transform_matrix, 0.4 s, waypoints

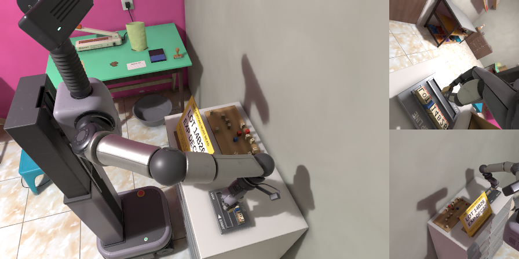R 445 -360 87, 0 0 -100, -98 -22 0, 4, tips 13 27 104, 14 51 105, 6 38 53, -9 36 47. Base. Camera 264 -672 899, 14 63 -76, 97 -23 -2
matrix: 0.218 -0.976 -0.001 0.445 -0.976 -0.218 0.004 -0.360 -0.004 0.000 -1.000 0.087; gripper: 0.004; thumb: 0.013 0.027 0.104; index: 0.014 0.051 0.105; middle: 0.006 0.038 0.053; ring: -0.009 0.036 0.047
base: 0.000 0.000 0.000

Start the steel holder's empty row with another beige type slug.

matrix: 0.030 -1.000 -0.003 0.435 -1.000 -0.030 0.003 -0.387 -0.003 0.003 -1.000 0.080; gripper: 0.000; thumb: 0.014 0.036 0.101; index: 0.015 0.042 0.102; middle: 0.006 0.037 0.054; ring: -0.009 0.035 0.047
